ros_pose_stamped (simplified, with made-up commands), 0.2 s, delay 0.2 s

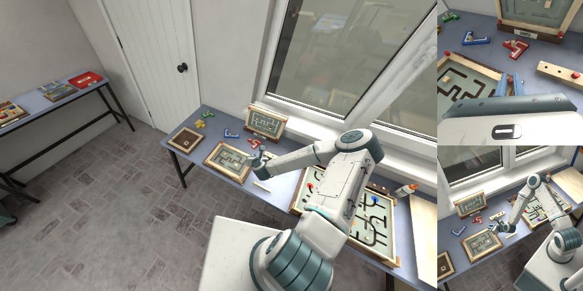R 588 86 46, 79 14 -59, 17 -98 0, 12. Base. Camera -3 166 827, 62 14 -77, 22 -98 0
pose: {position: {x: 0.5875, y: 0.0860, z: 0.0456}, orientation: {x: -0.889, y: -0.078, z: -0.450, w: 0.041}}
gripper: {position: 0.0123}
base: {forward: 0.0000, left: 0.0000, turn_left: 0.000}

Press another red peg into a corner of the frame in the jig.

pose: {position: {x: 0.5872, y: 0.0870, z: 0.0393}, orientation: {x: -0.888, y: -0.078, z: -0.452, w: 0.041}}
gripper: {position: 0.0003}
